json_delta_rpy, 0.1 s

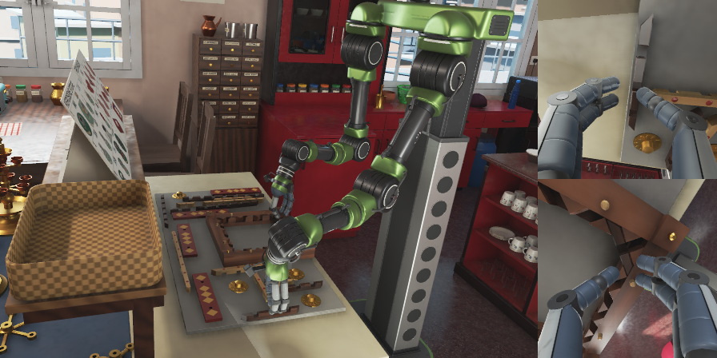R 397 -78 67, -9 -9 -99, -84 -53 12, 19, tips 0 -18 145, 12 19 146, -12 16 146. L 586 407 56, 0 9 -100, 1 -100 -9, 19, tips 0 19 146, 12 -17 146, -12 -17 146. Base. Camera 961 1331 808, -31 -87 -37, -95 31 8

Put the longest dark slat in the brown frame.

{"right": {"position": {"x": -0.1, "y": 0.0, "z": 1.0}, "grip": 0.16}, "left": {"grip": 0.16}}
